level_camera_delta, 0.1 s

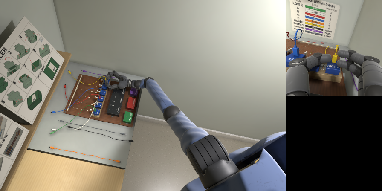R -119 1480 1103, -98 9 18, 17 -16 97, 15, tips 0 -19 159, 15 18 160, -15 18 160. Base. Camera 1557, 10 83 55, 99 -12 0

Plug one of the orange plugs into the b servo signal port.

R517490496501500500503t500498500i500502500m500502500 B500500500
